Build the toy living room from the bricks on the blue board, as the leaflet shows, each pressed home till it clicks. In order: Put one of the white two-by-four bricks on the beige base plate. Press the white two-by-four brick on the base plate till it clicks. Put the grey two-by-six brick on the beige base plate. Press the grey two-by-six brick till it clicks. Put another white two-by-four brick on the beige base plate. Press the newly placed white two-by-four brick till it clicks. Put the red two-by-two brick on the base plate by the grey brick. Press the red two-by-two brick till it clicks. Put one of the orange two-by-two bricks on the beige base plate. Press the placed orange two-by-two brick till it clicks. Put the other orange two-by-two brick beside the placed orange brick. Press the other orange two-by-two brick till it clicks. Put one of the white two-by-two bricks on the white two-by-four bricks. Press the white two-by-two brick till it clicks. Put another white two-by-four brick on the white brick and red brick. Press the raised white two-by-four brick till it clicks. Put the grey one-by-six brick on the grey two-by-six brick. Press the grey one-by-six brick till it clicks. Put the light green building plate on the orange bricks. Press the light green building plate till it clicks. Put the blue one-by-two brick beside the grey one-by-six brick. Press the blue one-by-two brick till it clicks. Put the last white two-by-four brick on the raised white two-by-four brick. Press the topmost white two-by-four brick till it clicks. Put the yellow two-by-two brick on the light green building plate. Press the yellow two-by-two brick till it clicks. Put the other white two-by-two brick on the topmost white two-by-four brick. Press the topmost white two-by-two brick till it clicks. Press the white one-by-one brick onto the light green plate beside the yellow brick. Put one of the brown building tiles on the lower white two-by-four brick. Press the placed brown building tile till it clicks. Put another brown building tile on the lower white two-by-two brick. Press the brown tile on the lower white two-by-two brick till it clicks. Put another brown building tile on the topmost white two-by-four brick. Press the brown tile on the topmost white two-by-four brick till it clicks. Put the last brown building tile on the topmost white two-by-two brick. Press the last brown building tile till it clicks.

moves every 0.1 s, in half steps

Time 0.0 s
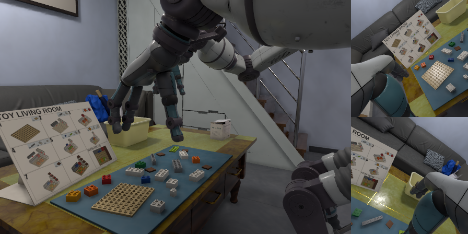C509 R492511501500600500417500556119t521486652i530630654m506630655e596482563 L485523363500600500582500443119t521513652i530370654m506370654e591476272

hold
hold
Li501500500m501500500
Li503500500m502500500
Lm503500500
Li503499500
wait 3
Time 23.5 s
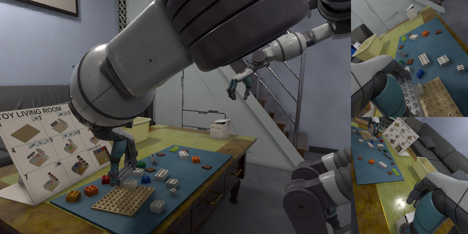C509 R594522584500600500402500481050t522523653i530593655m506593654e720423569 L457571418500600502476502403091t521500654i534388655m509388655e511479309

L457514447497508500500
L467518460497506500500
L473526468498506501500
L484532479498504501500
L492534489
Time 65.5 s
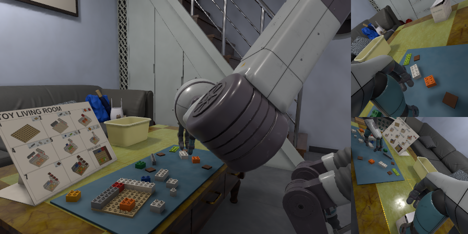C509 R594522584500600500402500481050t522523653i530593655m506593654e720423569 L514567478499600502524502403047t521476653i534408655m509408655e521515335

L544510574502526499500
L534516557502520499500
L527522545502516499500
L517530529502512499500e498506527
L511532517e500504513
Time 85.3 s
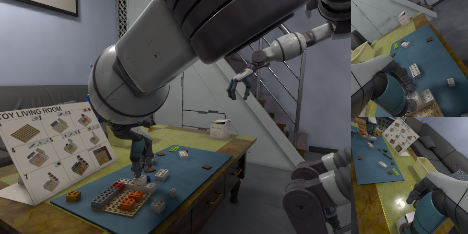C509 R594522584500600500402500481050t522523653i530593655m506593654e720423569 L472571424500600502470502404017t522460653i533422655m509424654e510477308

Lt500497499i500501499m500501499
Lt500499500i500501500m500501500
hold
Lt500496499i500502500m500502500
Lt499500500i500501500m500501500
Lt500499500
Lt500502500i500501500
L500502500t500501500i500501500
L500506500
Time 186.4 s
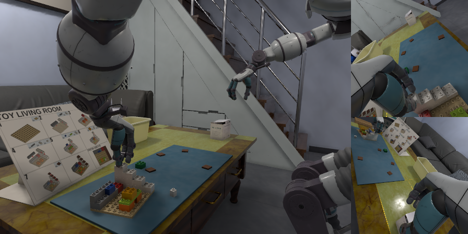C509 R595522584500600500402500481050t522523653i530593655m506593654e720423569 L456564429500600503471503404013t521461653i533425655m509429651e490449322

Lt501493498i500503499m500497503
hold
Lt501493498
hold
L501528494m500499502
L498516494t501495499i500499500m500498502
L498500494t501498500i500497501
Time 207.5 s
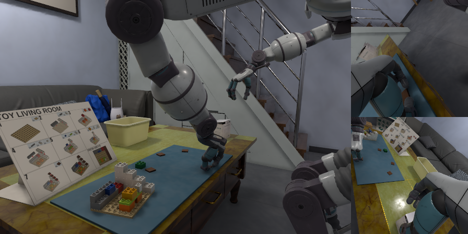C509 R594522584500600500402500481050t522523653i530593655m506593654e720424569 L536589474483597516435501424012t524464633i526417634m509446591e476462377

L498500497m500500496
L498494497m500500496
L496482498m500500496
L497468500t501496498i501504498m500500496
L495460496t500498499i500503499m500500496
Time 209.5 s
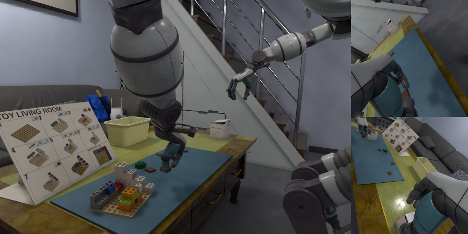C509 R594522584500600500402500481050t522523653i530593655m506593654e720423569 L494573431481598508463500407013t524465633i526418635m509444579e483434331

L454506457499490498500t500497499i500503499e520500460
L460508460500492500500m500500501e517502467
L461510462498490501500m500500502e517504469
L465514464498490501500e515506473
L475522474e507512490
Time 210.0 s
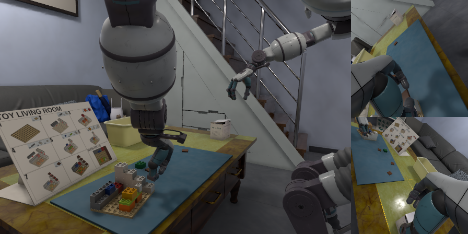C509 R594522584500600500402500481050t522523653i530593655m506593654e720423569 L485576422480598506470500404013t524465633i526418636m509444580e487434323

L482528483m500501501e501514504
L491520494e499510506
Le501504502
L499500498500498500500
hold
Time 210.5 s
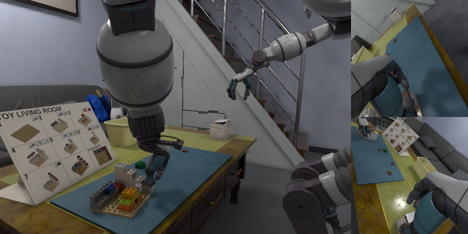C509 R594522584500600500402500481050t522523653i530593655m506593654e720423569 L483579420480598506471500404012t524465633i526418636m509445581e487436323

hold
hold
hold
hold
hold
L497506500500506500500
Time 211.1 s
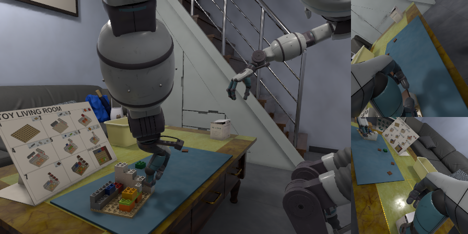C509 R594522584500600500402500481050t522523653i530593655m506593654e720424569 L483579420480598506471500404012t524465633i526418636m509445581e488437323

L496506501502510499500e523538467
L492506503502514499500
L496504495504514495500
L498500497t501496498i501504498
L499502498t501495498i501505498m500499499
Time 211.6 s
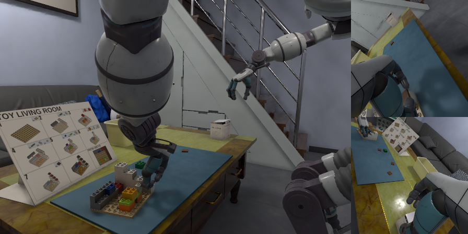C509 R594522584500600500402500481050t522523653i530593655m506593654e720423569 L482581420482598508464501407012t524465633i526418636m509445581e493445316

L499506506t501496498i501504498m500499498
L501510502t500497499i500503499e505514496
L503506498m500501500e507510492
L503504498t500496499m500500501e507510492
L501502504t500497499e503508498
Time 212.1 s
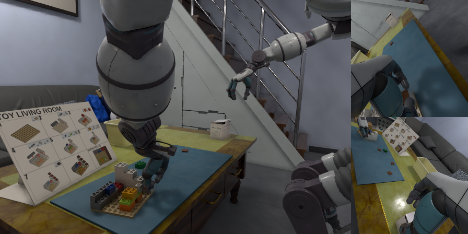C509 R594522584500600500402500481050t522523653i530593655m506593654e720423569 L482582420482598509463501407013t525465633i526419635m509445580e494448315

L496502505m500500501e502506499
L493500500t500496498e503506498
L495502494t500497499e505504494
L501502492e505502494
L504500495t500499500i500502499e504500495
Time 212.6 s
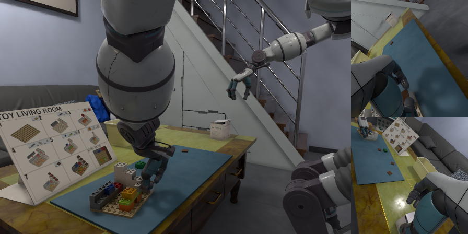C509 R594522584500600500402500481050t522523653i530593655m506593654e720423569 L481582420482598509463501407013t524464633i526418636m509445581e495449315

L503498500t501500500i500501500
L501498504t500501500i500499500
L499496506
Lt500502500i500498500
Li500498500
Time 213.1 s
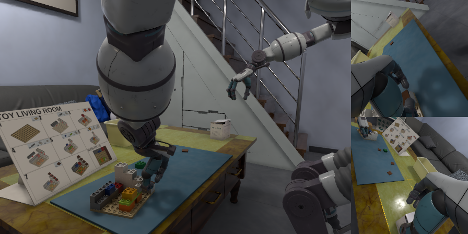C509 R594522584500600500402500481050t522523653i530593655m506593654e720423569 L482582421482598509463501407015t525466633i526417636m509445581e495448315

L500494500t500504500i499496500
L500482500m500501505
L497478500498496501500t499496500i500504500m500501512
L493486500498486501500t499491500i501509500e499484498
L491496502498480501500t500488500i502512500e498492501
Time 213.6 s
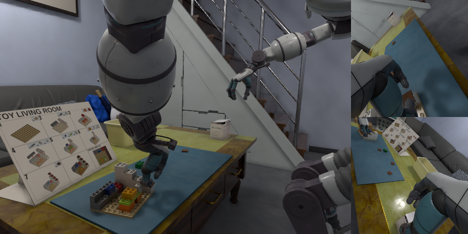C509 R594522584500600500402500481050t522523653i530593655m506593654e720423569 L481578421481598507467501406012t524465634i526418636m509446591e495446314

L493500500501478502500t500491500i501506500e505502494
L492500503501480502500i500505500
L492500503501478502500t500497500i500503500
L491500502500476503500t500507499i500503499
L489502498500474503500t500504500i500502500e528534474
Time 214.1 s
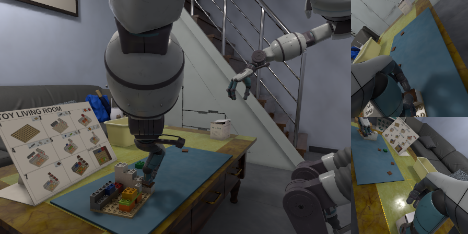C509 R594522584500600500402500481050t522523653i530593655m506593654e720423569 L479579421479598503486500401000t524457633i527427636m509446593e498450310

L487502500501474504500t500499500i500501500e524530479
L488504501501480504500t500499500i500501500
L496508501t501495498i501504498m500500498
L498510501t500497500i500500499m500499500
L500512500t500498499i500501499
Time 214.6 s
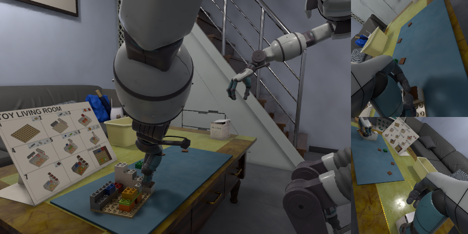C509 R594522584500600500402500481050t522523653i530593655m506593654e720423569 L477580421477597500499500400000t525456632i527430634m509446592e502455308

L500514500t500497499i500502499m500500498
L502516499t500500501i500498502m500500501
L503520498t500500501i500499501
L502522496t500498500i500500501m500500499
L502526496t501497499i500502500m500501496
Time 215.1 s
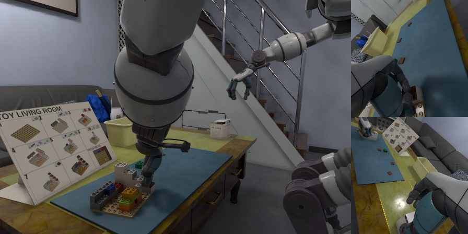C509 R594522584500600500402500481050t522523653i530593655m506593654e720423569 L477581421476597501499501400000t524454632i528431632m509445593e502457308

L502530496i500501501
L504532495m500500496
L504530492t500500501m500500496
Lm500500496
Lm500500496
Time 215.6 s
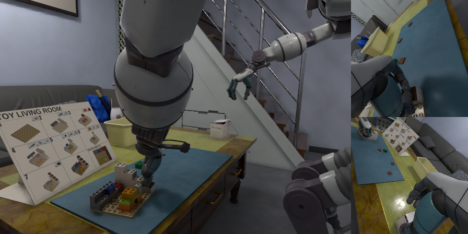C509 R595522584500600500402500481050t522523653i530593655m506593654e720423569 L477582422477597502499502400000t524451630i528434630m509446586e501457309

Lm500500496
L504528492t500501502i499498504
L503516490t500502502i499497504m500500501
L501502492t500504503i499495505m500500507
L502484496t500505503i499494505m500500508
